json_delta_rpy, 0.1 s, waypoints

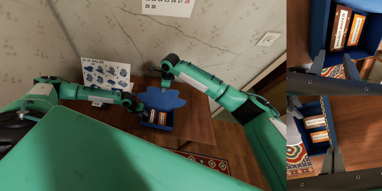R 561 75 280, 1 0 -100, 98 18 1, 2. L 433 154 101, 11 -53 -84, 15 -83 54, 38. Base. Head 22 55. Camera 112 35 830, 54 21 -82, 37 -93 1

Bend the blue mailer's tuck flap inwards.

{"right": {"position": {"x": -14.5, "y": -2.6, "z": -4.0}, "rotation": {"roll": 3.7, "pitch": -18.9, "yaw": -1.0}, "grip": 0.00}, "left": {"position": {"x": -1.0, "y": 0.8, "z": -7.3}, "rotation": {"roll": 0.1, "pitch": 0.3, "yaw": 0.0}, "grip": 0.36}, "base": {"forward": -0.1, "left": 0.0, "turn_left": 0.0}, "head": {"pan": -0.2, "tilt": 0.0}}
